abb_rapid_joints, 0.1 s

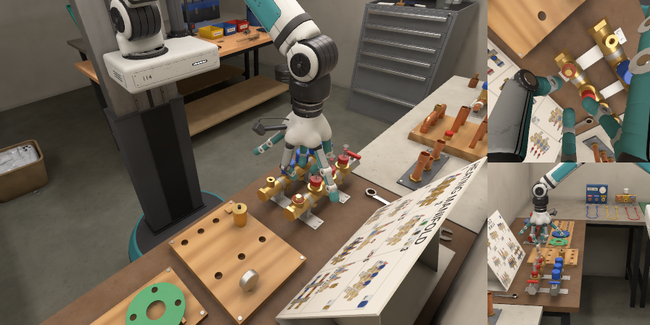R joints -7 45 85 0 50 -85, 669 81 166, 0 0 -100, -4 100 0, 37, tips 0 -27 147, 111 -36 131, 16 21 146, -15 22 147, -112 -36 130. Torso joints 785. Base. Camera 997 -326 585, -64 47 -61, 62 78 -5
MoveAbsJ [-7.5,45.4,84.9,0.0,49.5,-84.8], vmax, fine, tool0;
g_MoveTo 37.1;
Set_thumb [0.0,-26.6,146.8];
Set_index [111.3,-36.3,130.6];
Set_middle [15.8,21.3,146.3];
Set_ring [-15.4,21.5,146.7];
Set_little [-112.3,-36.3,129.6];
Set_torso [785.3];
Set_base [0.0,0.0,0.0];

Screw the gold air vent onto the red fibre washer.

MoveAbsJ [-7.5,45.2,84.9,0.0,49.8,-84.8], vmax, fine, tool0;
g_MoveTo 36.7;
Set_index [112.3,-36.5,129.8];
Set_middle [15.8,21.5,146.2];
Set_ring [-14.8,20.7,146.7];
Set_little [-111.8,-36.0,130.0];
Set_base [-0.1,0.0,0.0];
